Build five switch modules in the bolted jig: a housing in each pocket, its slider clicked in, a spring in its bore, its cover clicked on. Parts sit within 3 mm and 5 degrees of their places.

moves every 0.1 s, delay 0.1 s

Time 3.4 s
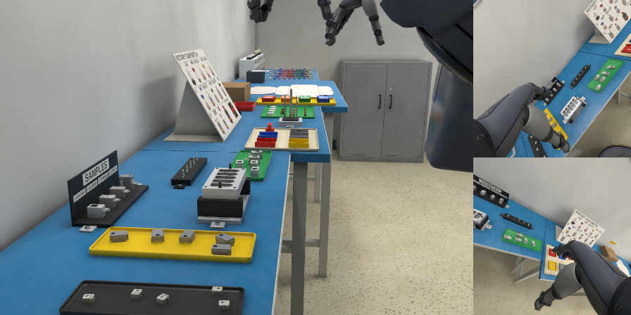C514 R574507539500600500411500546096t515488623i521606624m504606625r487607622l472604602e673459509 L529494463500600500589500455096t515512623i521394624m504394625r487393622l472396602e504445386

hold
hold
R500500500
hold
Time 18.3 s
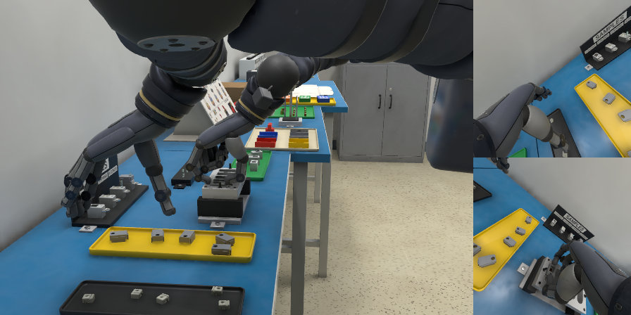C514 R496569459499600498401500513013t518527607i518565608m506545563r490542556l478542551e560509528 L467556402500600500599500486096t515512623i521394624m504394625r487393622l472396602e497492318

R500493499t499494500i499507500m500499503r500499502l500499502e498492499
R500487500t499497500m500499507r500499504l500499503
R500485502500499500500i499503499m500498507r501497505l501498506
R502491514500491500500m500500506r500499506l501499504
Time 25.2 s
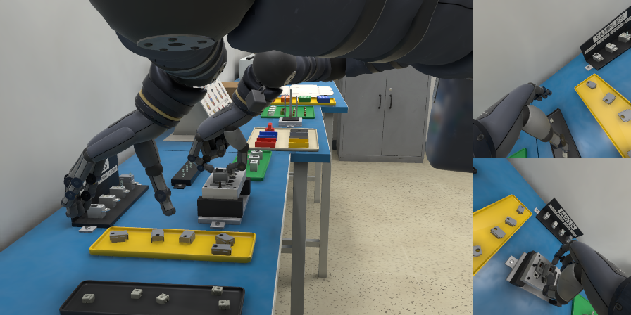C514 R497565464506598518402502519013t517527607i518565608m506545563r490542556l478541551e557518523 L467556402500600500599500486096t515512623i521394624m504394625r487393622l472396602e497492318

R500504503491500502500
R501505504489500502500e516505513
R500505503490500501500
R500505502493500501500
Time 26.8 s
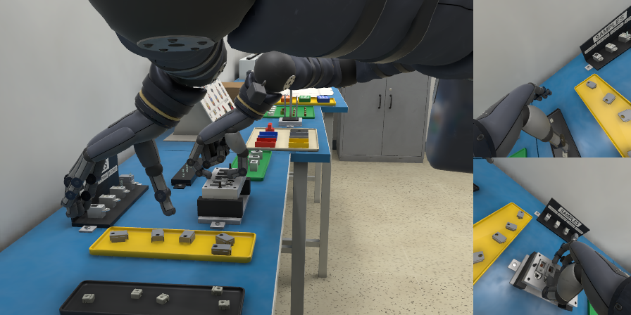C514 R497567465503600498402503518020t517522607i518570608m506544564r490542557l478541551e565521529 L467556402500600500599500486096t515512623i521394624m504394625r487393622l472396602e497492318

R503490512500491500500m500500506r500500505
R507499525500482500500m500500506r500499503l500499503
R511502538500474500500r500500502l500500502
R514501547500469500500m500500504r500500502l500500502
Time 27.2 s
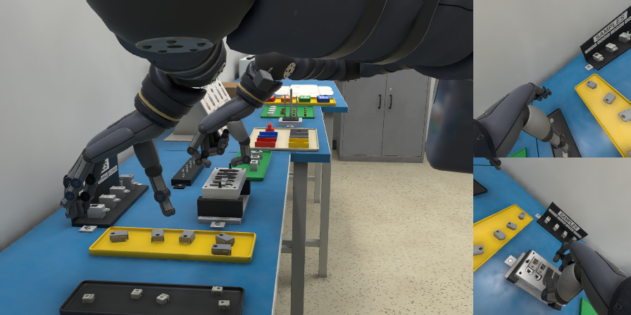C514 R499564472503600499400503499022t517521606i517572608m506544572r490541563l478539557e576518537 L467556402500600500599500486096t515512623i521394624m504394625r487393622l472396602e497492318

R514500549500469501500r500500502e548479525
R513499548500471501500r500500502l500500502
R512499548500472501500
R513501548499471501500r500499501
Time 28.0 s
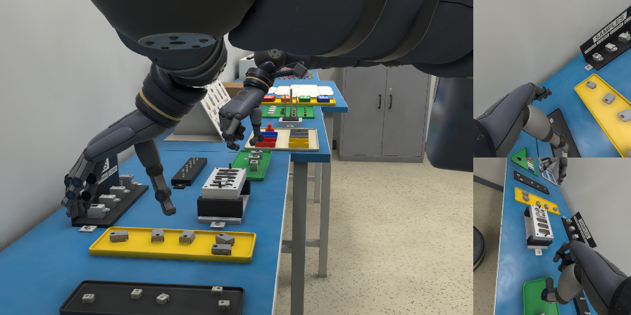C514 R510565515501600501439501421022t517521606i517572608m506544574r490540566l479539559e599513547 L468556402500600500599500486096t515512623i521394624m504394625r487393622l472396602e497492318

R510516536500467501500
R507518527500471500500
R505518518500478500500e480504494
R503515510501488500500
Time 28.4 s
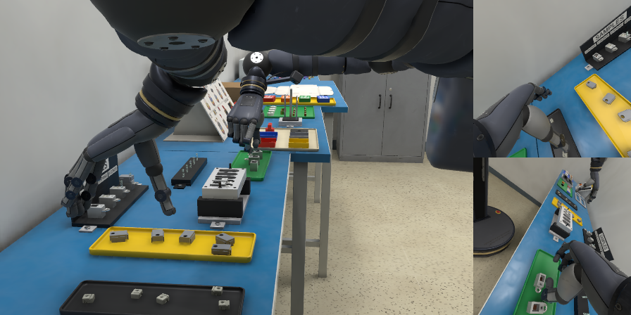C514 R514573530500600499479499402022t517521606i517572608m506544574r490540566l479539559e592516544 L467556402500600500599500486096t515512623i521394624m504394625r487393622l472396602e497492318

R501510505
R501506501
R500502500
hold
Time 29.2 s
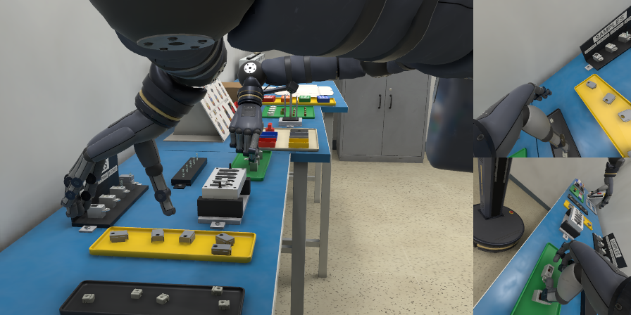C514 R515578531500600500486500401021t517522606i517571608m506544574r490540566l479539559e590518543 L467556402500600500599500486096t515512623i521394624m504394625r487393622l472396602e497492318

R500504500i500495500
Ri500495500
Rt500502500i500495500
Ri501495500
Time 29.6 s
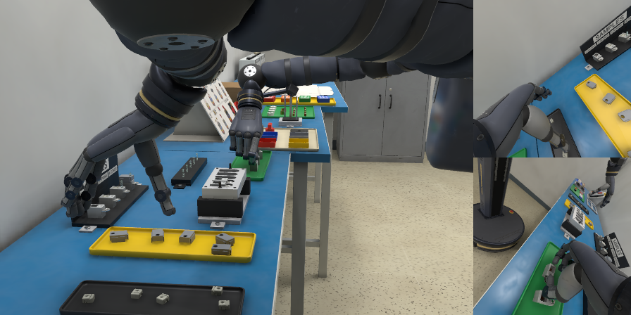C514 R515579531500600501486500401013t517526606i517565608m506544574r490540566l479539559e590518543 L467556402500600500599500486096t515512623i521394624m504394625r487393622l472396602e497492318

Rt501500500i500499500
Rt500502499i500497499m500500499
R500501500t501505498i501495497m500500497r500500497l500500498
Rt500507497i501493496
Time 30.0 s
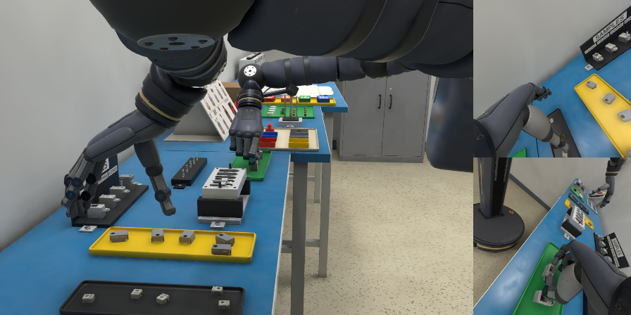C514 R515579531500600501486500401013t517527607i517565608m506544573r490540565l479539559e590518543 L467556402500600500599500486096t515512623i521394624m504394625r487393622l472396602e497492318

Rm500500497r500500497l501500497
R501499500t500508497i502490496m500500497r500500497
R501495500m500500497r500500497l501501498
R500490500m500500497r500500497l500500498
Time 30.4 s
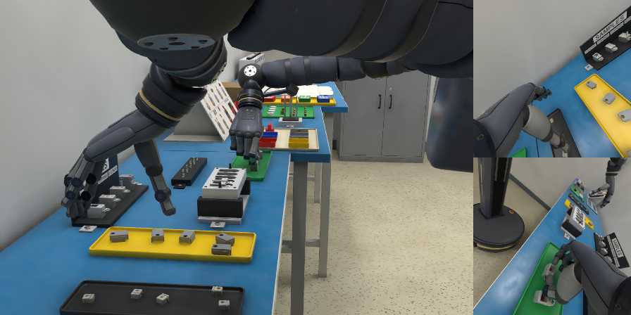C514 R515578531500600501486501401012t518527607i518565608m506544569r490540561l479539556e591518543 L467556402500600500599500486096t515512623i521394624m504394625r487393622l472396602e497492318

R500485500
R499481497500505500500m500500497r500500497l500500498
R498476493500513501500
R496474483501521503500
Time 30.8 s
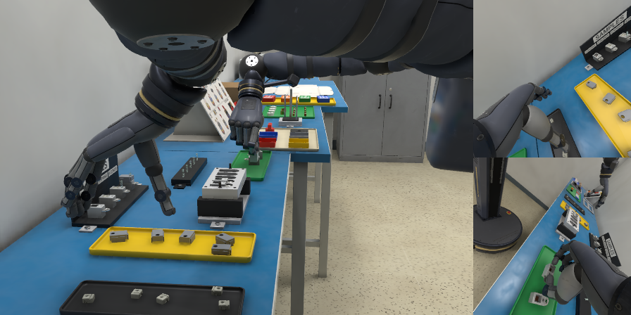C514 R514570530499600501477501403012t518527607i518564608m506544566r491540558l479540553e594515545 L467556402500600500599500486096t515512623i521394624m504394625r487393622l472396602e497492318

R493473470502528503500m500500497r499501499l500501498e526486508
R490475459502531504500e519486506
R487481452502531504500e511487504
R487488450502530503500m500501499r500501499l500501499e498489501
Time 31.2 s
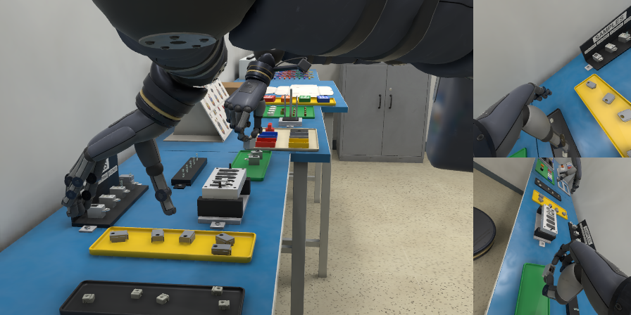C514 R510560514495600506437502422012t518527607i518564608m506544563r490541557l479541552e602509548 L468556402500600500599500486096t515512623i521394624m504394625r487393622l472396602e497492318

R487493451502528502500e486494498
R488496452502527502500e478505495
R487499451503528501500r500502499e466521489
R485500449503531501500e453524482
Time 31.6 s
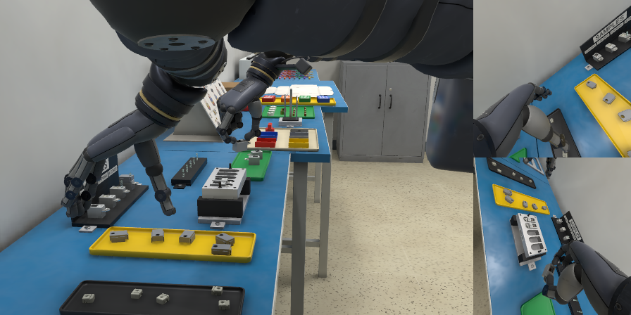C514 R505558492497599512411503454013t518527607i518564608m506545563r490542556l478541551e592512545 L468556402500600500599500486096t515512623i521394624m504394625r487393622l472396602e497491318

R485500452504533502500
R486499457504534502500
R489502465504530501500
R492508474503524500500
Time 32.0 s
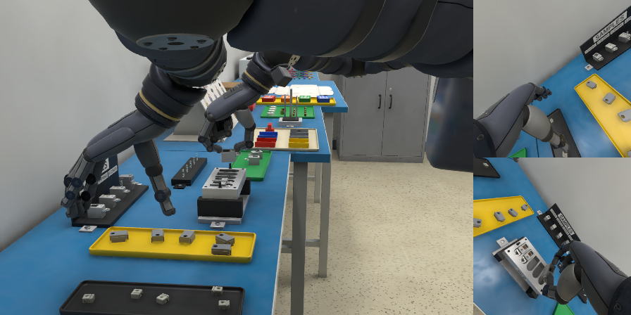C514 R499558474502598518400502500013t518527607i518564608m506545563r490543556l478541551e568518532 L467556402500600500599500486096t515512623i521394624m504394625r487393622l472396602e497491318

R496511485502515500500
R499512494501506500500
R500508500
R500503501
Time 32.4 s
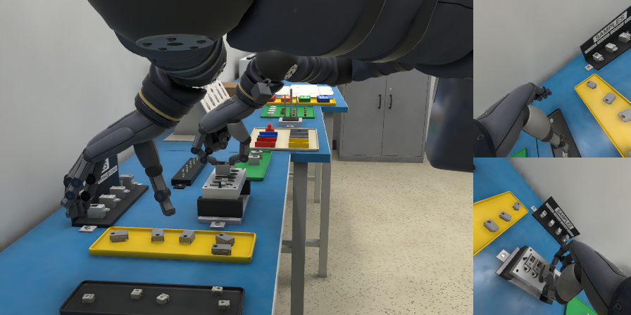C514 R498563470505598519401502514013t518527607i518564608m506545563r490543556l478541551e562521526 L467556402500600500599500486096t515512623i521394624m504394625r487393622l472396602e497491318

hold
hold
R500500500
R500501501501500500500
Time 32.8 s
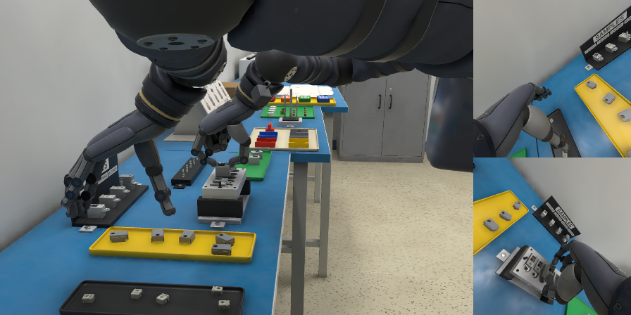C514 R498563470505598519401502514013t518527607i518564608m506545563r490543556l478541551e562521526 L467556402500600500599500486096t515512623i521394624m504394625r487393622l472396602e497492318

R500503501501501500500
R500504499
R500504498499500500500
R500503499497500500500
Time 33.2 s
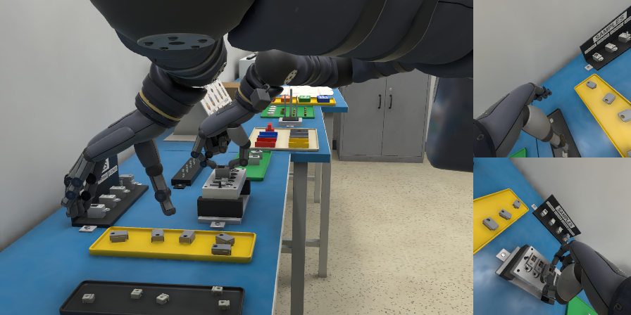C514 R498564469505598520401502514013t518527607i518564608m506545563r490543556l478541551e562522526 L467556402500600500599500486096t515512623i521394624m504394625r487393622l472396602e497492318

R500504502494500501500
R500505503491500501500
R500505503489500501500
R499505503490500502500e515504510
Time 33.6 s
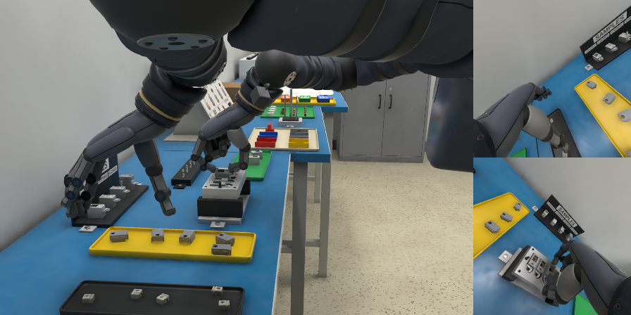C514 R498566470504600508401503514013t518527607i518564608m506545563r490543556l478541551e567525529 L467556402500600500599500486096t515512623i521394624m504394625r487393622l472396602e497492318

R500506502493500501500
R500505502495500501500
R500503501
hold
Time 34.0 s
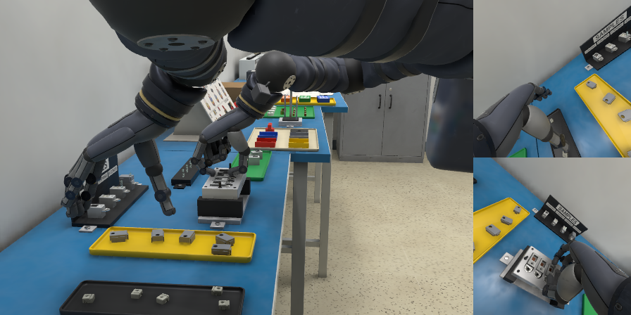C514 R497568471502600500401502514013t518527607i518564608m506545563r490543556l478541551e571526531 L467556402500600500599500486096t515512623i521394624m504394625r487393622l472396602e497492318

hold
Rt500507497i501492497
Rt500503499i500497499
Rt500499500i500501500
Rt500498500i500502500
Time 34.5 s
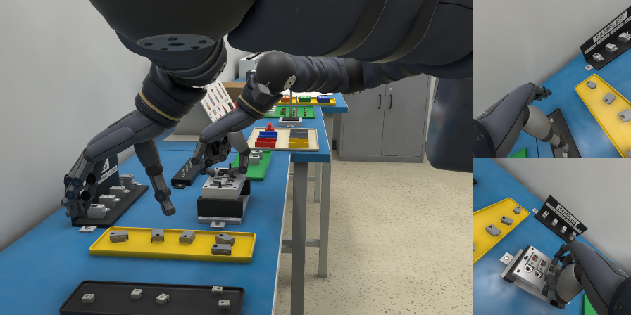C514 R498568470502600500401502514013t517527607i518565609m506545563r490543556l478541551e571526531 L467556402500600500599500486096t515512623i521394624m504394625r487393622l472396602e497492318

R500497500t500496500i500504500
R500493500t499494500i499508500m500499503r500499502l500499501
R500487500t499496499i499506499m500499507r500497503l501497503
R501485502500502500500m500498507r500498506l501498505
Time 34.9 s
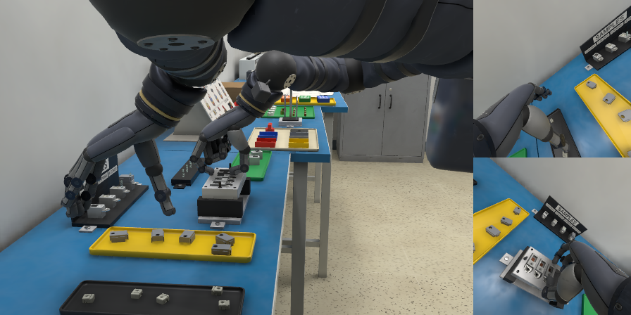C514 R497566470502600500401502514020t517522607i517570608m506544564r490542557l478541551e570525531 L467556402500600500599500486096t515512623i521394624m504394625r487393622l472396602e497492318

R503491513500512500500t500500499m500499507r500499504
R506498528500525500500m500500505
R510501541500537500500r500501504l500501503
R512501550500545500500l500500504e507502504
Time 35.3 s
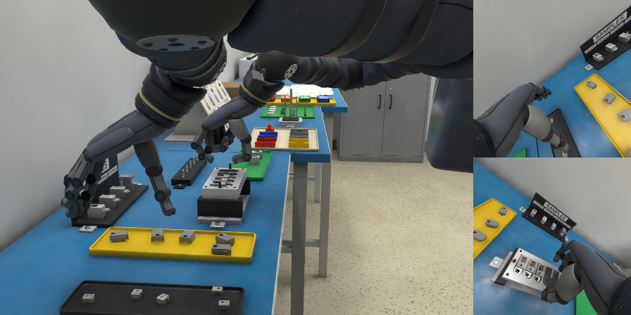C514 R499563479502600499408502539022t517521606i517572608m506543573r490541562l479539556e572525533 L467556402500600500599500486096t515512623i521394624m504394625r487393622l472396602e497492318

R514501556500548500500m500500501l500500503e508501504
R514500560501549500500r500500502e508499505
R515501561501549500500r500499501e507486509
R515502561501549499500e504470512
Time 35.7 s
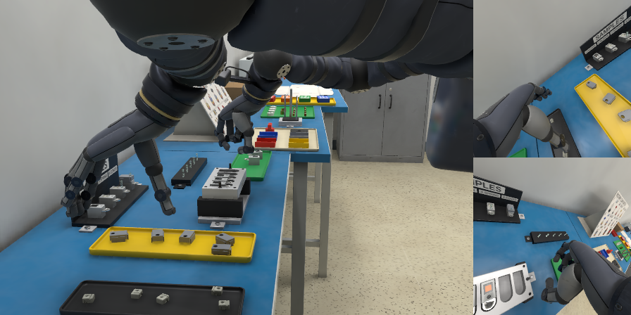C514 R505564503500600498457502590022t517521606i517572608m506543574r490541565l479539559e576523536 L467556402500600500599500486096t515512623i521394624m504394625r487393622l472396602e497492318

R515504562501549499500e500462510
R515505562501549499500e500462508
R514507560501549500500e498467504
R514509557501549500500e494472500
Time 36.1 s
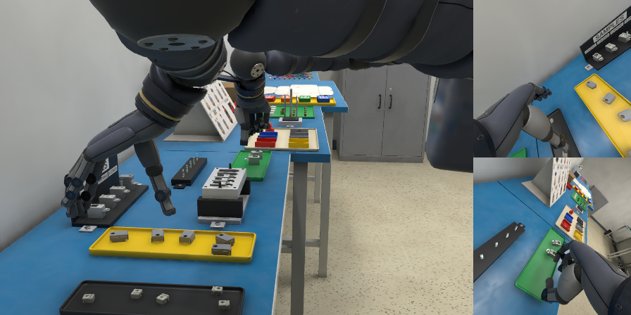C514 R512566530500600499529501596022t517521606i517572608m506543574r490540566l479539559e576507539 L467556402500600500599500486096t515512623i521394624m504394625r487393622l472396602e497491318

R512511551501549499500e489482495
R509512543501547500500e486500492
R507514533501540500500e486510491
R507516524500531499500
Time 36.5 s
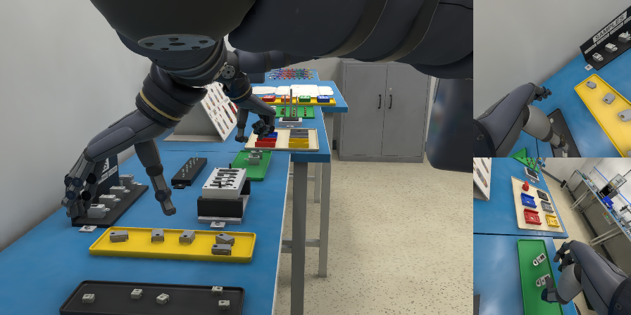C514 R516571551500600500585500552022t517521606i517572608m506543574r490540566l479539559e571505536 L467556402500600500599500486096t515512623i521394624m504394625r487393622l472396602e497491318

R504514515500517500500
R502511507
R501505503
R500501501500500500500
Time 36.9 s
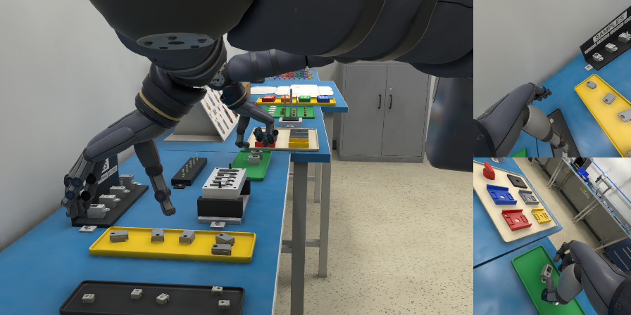C514 R518576557500600500595500533022t517521606i517572608m506543574r490540566l479539559e569509535 L467556402500600500599500486096t515512623i521394624m504394625r487393622l472396602e497491318

R500500500
hold
R501501500
R501503500
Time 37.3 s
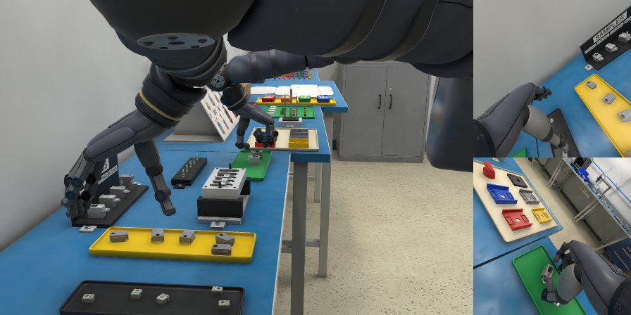C514 R518576557500600500595500532022t517521606i517572608m506543574r490540566l479539559e569509535 L467556402500600500599500486096t515512623i521394624m504394625r487393622l472396602e497491318

R501506499t500504500i500496500
R501506499t500505500i500495500
R500504500
R500502500i500495500
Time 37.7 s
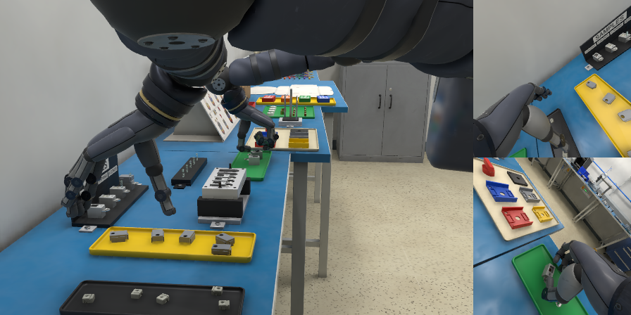C514 R518579557500600500595500532016t517525606i517569608m506543574r490540566l479539559e569510534 L467556402500600500599500486096t515512623i521394624m504394625r487393622l472396602e497491318

Rt500502500i500495500
Ri501495500
Ri500498500
Rt500501499i500498499
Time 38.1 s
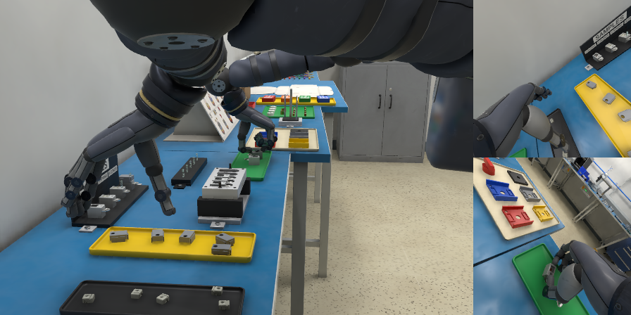C514 R518579556500600500595500532013t517526607i518565608m506543574r490540566l479539559e569510534 L467556402500600500599500486096t515512623i521394624m504394625r487393622l472396602e497491318

Rt501505498i501495497m500500497r500500497l500500498
Rt501507497i501493496l501500497
R500496500m500500497
R500492500t501508497i502491496m500500497r500500497l501501498
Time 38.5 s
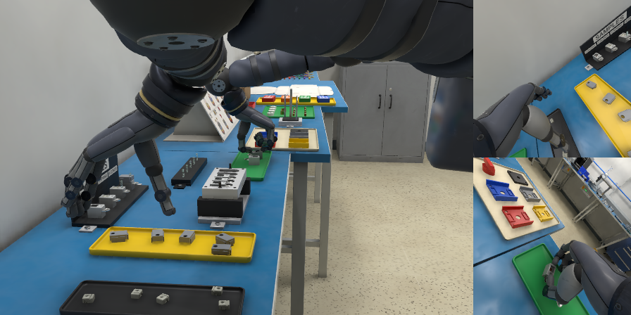C514 R518579556500600500595500532012t517527607i517565608m506543571r490540563l479539557e569510535 L467556402500600500599500486096t515512623i521394624m504394625r487393622l472396602e497491318

R500488500m500500497l501500498
R500485499500499500500t500508497m500500497r500500497l500500498
R499480495500490500500e507484506
R497477488499479499500m500500497r500500497l500500498e509476507
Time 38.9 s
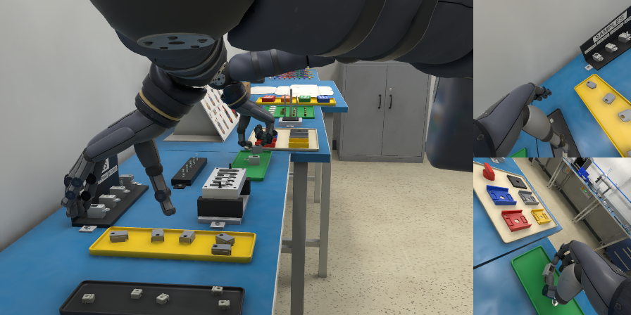C514 R518573556500600500594500535012t518527607i518565608m506543568r491540560l479540555e571506536 L467556402500600500599500486096t515512623i521394624m504394625r487393622l472396602e497492318

R494477476498468499500e507468505 Le500502499
R491478464497461498500t500508496m500500497r500501497l500501498e506469503
R490482456497458497500e504477501
R488486451497458497500m500501498l500501499e499484498 Le500497500
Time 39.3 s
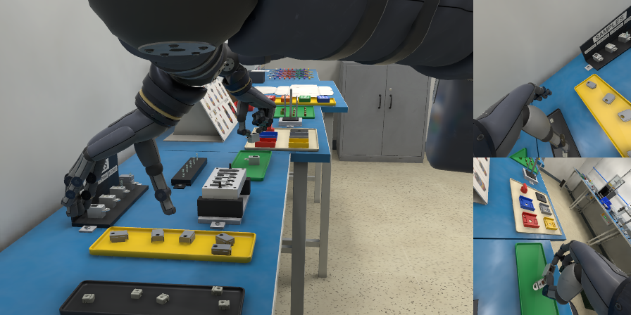C514 R515563544503600497565500576012t517527607i518565608m506543565r491541558l479540553e573493538 L467556402500600500599500486096t515512623i521394624m504394625r487393622l472396602e497492318

R487489449498458497500r499501499l500501499e496485496
R486491448499458497500
R487494447499458497500
R487496446499458497500i501491497m500501499r500502499
